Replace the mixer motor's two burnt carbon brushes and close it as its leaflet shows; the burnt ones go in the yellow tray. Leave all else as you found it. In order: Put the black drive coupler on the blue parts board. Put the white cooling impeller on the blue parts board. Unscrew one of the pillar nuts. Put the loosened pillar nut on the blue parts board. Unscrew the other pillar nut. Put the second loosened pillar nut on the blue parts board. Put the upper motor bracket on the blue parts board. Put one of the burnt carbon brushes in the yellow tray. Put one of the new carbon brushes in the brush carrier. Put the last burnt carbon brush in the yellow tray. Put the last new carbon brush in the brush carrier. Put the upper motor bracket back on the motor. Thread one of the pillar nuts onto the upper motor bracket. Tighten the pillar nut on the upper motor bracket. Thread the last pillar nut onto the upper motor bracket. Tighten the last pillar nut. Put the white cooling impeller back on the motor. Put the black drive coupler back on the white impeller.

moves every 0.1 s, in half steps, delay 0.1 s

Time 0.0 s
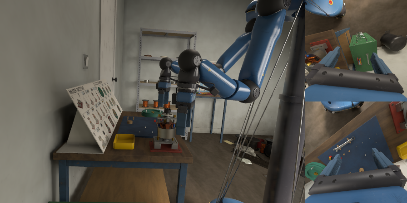C509 R519549524500600500467500406094e596496544 L531549409500600500467500406094e597515446

hold
R500494500 L500494500
R500480500e500482500 L500480500e500482500
R500464500e500464500 L500464500e500464500
R502458500e500456500 L502458500e502456500
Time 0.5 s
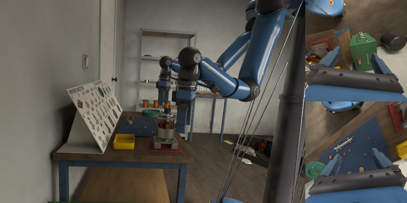C509 R519545524500600500467500406094e596495544 L530545409500600500467500406094e597513446

R502464500e500460500 L502464500e502460502
R502476500e500472500 L502476500e502472500
R500490500
hold
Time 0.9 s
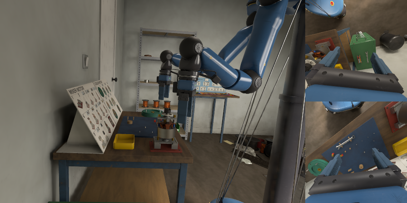C509 R519539524500600500467500406094e596486544 L531539409500600500467500406094e597505446

hold
hold
L500498500
B501501502
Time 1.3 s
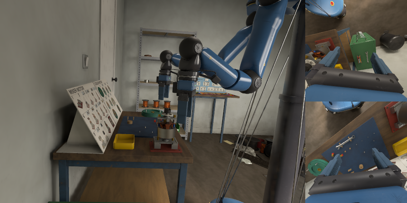C509 R519539524500600500467500406094e596486544 L531539409500600500467500406094e597505446

B504507512
B508515528
B512524543
B515531555
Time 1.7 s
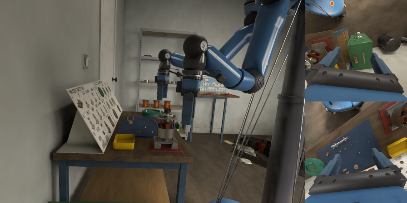C509 R515538514500600499473499404094e592486539 L533538400500600499473499404094e597505441

B517535563
B518537568
B518537567
B517534562
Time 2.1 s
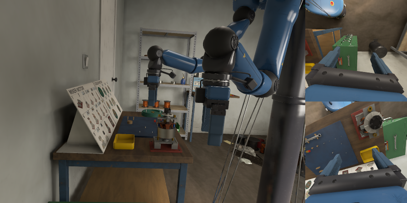C509 R502539472500600500492500400094e574486515 L542539364500600500492500400094e598505420

B514529553
B511522542
B507513526
B503505511
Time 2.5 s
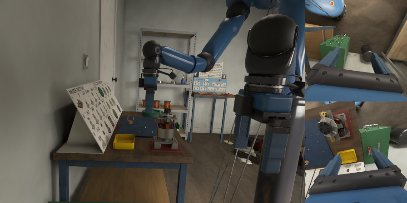C509 R500539440500600501507501400094e563486491 L555539339500600500507500400094e602505401

hold
hold
hold
L500500498
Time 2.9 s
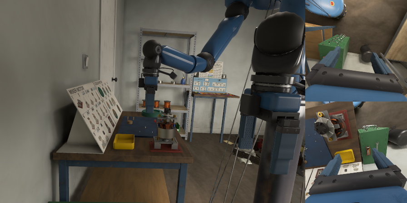C509 R500539440500600500508500400094e562486489 L557539340500600500508500400094e603505399

hold
hold
hold
hold
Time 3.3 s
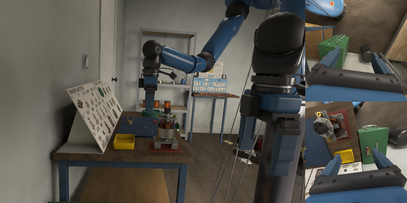C509 R500539439500600500508500400094e562486489 L556539339500600500508500400094e603505399

R504498506500500500460
R514496514
R525496525
R543496543
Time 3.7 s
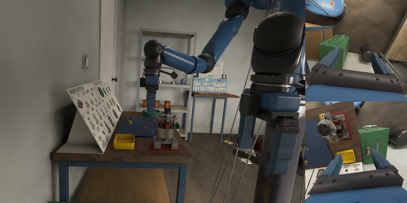C509 R502538442500600500508500400080e563488490 L556539339500600500508500400094e603505399

R560494560500502500500
R568496568
R566498568
R550500554
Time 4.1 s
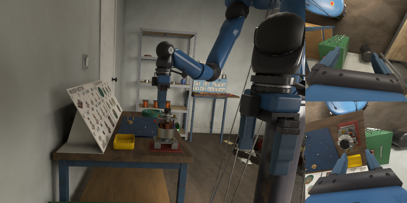C509 R514537454499600500507500400054e575497500 L556539339500600500508500400094e603505399

R533502535
R516504515
R504506504
R500504500
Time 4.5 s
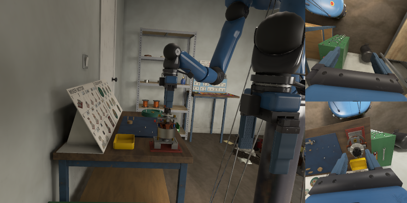C509 R520538461500600500507500400054e582502506 L556539339500600500508500400094e603505399

R500504500
hold
hold
hold
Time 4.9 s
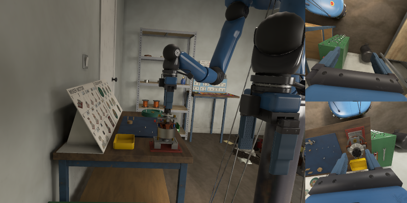C509 R520539461500600500507500400054e582502506 L556539339500600500508500400094e603505399

hold
hold
hold
hold
R500510500
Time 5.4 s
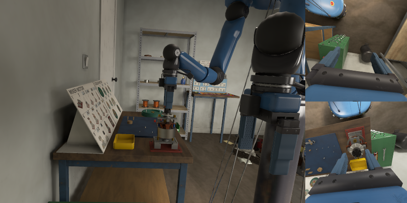C509 R520539461500600500507500400054e582502506 L556539339500600500508500400094e603505399

R502520498
R502524498
R500524498
R500514498
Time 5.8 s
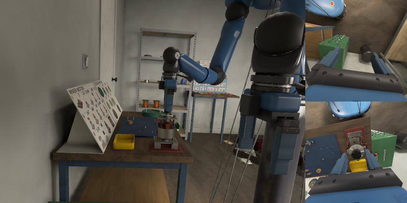C509 R520542461500600500507500400054e583502506 L556539339500600500508500400094e603505399

hold
hold
R500500500500500500466
hold
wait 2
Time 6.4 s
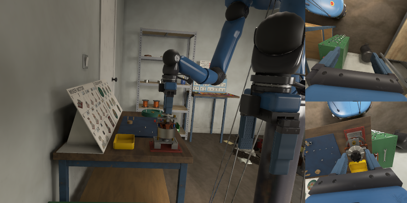C509 R520544460500600500507500400054e583502506 L556539339500600500508500400094e603505399

hold
hold
hold
hold
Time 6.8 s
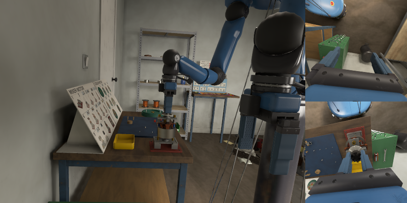C509 R520544460500600500507500400029e583502506 L556539339500600500508500400094e603505399

R502496500
R500492500
R500488500
R500480500
R502480500
R502484500
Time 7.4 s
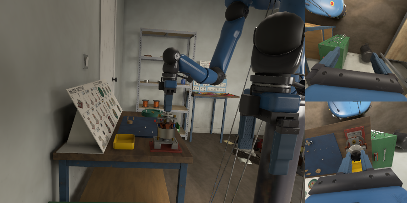C509 R520542460500600500507500400029e583502506 L556539339500600500508500400094e603505399

R500492500
hold
hold
hold
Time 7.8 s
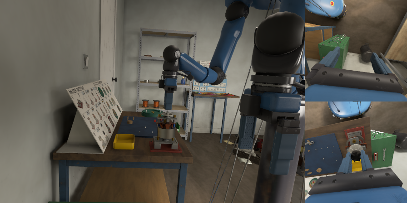C509 R520540460500600500507500400029e582502506 L556539339500600500508500400094e603505399

hold
R497500516
R495502536
R488508562
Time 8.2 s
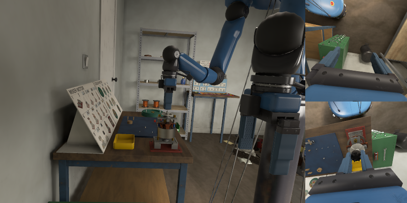C509 R520540463500600500507500400029e583502506 L556539339500600500508500400094e603505399

R481518583
R479534599
R478548607
R476558609
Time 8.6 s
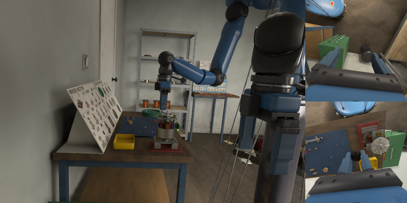C509 R515546481500600500507499400029e585504514 L556539339500600500508500400094e603505399

R476568607
R479574601
R481576591502502502500
R486576570
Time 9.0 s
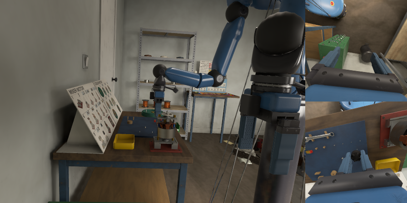C509 R510561504500600499507499400029e588505520 L556539339500600500508500400094e603505399

R491574544
R495566520
R498556506
R498542500
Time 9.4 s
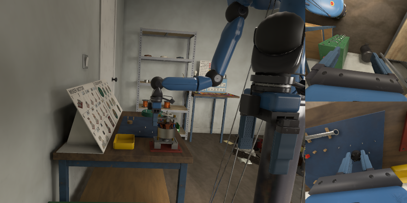C509 R508577513500600500506500400029e587505522 L556539339500600500508500400094e603505399

R500528498
R502516498
R500508500498500500515
hold
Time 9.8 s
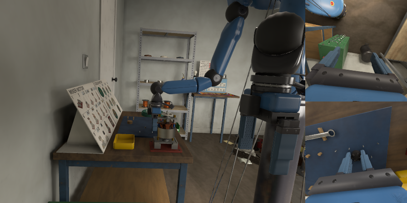C509 R508583512500600500506500400029e586505522 L556539339500600500508500400094e603505399

R500502500500500500500
hold
hold
R500500500
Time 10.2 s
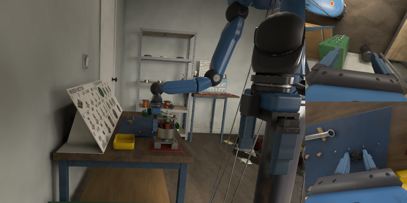C509 R508583512500600500506500400044e585505522 L556539339500600500508500400094e603505399

hold
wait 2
R500488500
R500474500
R500456500
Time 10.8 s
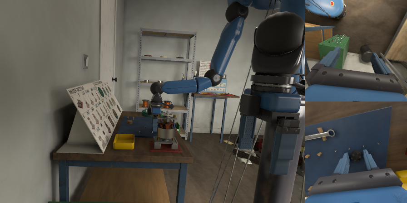C509 R508582513500600500506500400044e586505522 L556539339500600500508500400094e603505399

R502444498500500500521
R504432486
R507422466
R512418438
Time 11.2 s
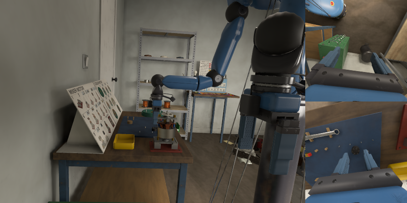C509 R509570511499600500506500400052e588506522 L556539339500600500508500400094e603505399

R519418417
R521420401
R524424393
R524436391
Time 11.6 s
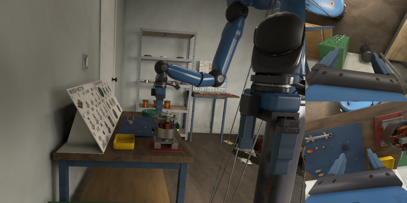C509 R512552495499600500506500400065e588505519 L556539339500600500508500400094e603505399

R524448391
R523468397
R521486405
R514502428
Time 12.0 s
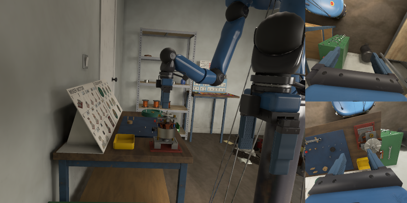C509 R518541471499600500506500400065e584503511 L556539339500600500508500400094e603505399

R510512454
R505520478
R502526494
R500526500
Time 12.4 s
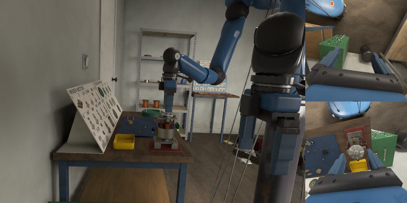C509 R520543460500600500506500400065e583502506 L556539339500600500508500400094e603505399

R500522502
R500514500
R500508500
hold
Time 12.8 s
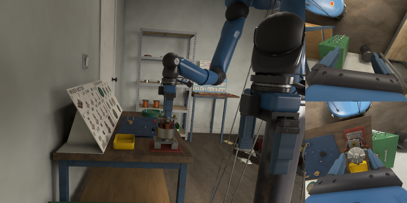C509 R520548460500600500506500400065e584503507 L556539339500600500508500400094e603505399

hold
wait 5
R502500500500500500477
hold
hold
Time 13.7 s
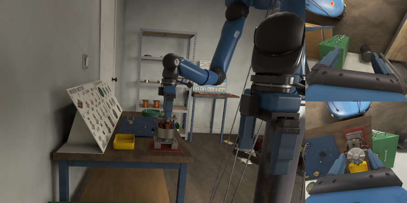C509 R520548460500600500506500400065e584503507 L556539339500600500508500400094e603505399

hold
hold
hold
R500496500
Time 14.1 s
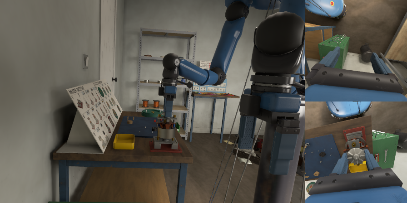C509 R520548460500600500506500400051e584503507 L556539339500600500508500400094e603505399

R500490500
R500478500
R500460500
R496456506
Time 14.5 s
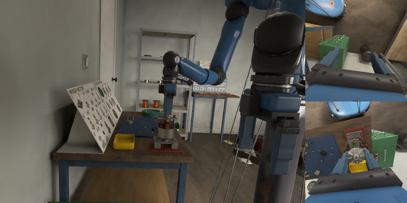C509 R520545460500600500506500400051e584503507 L556539339500600500508500400094e603505399

R487468518
R473488537
R456508559
R443532576
